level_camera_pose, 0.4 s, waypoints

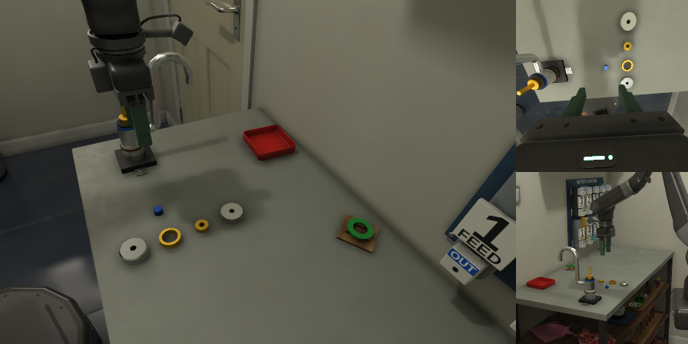R -176 286 420, 1 100 0, 50 -1 -87, 58. Base. Camera 481, 5 66 75, 100 -7 0
R456571355501600500550499413058 B500500500

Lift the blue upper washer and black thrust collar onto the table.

R436573389501600500550500413058
